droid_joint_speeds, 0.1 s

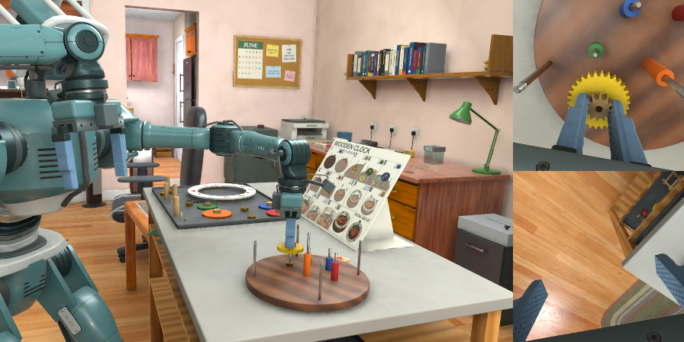R joints 140 51 -110 118 -60 91 -117, 363 -199 283, 12 0 -99, 0 100 0, 110. L joints 89 28 -89 66 -91 90 52, 583 192 82, 0 0 -100, 25 -97 0, 21. Torso joints 321. Base. Camera 863 -779 424, -35 92 -17, 93 36 3

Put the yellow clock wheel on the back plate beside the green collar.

[0.00, 0.00, 0.00, 0.00, 0.00, 0.00, 0.00, 0.00, -0.05, -0.01, -0.01, -0.04, -0.03, -0.06, -0.03, 1.00, 0.000, 0.000, 0.000, 0.00]
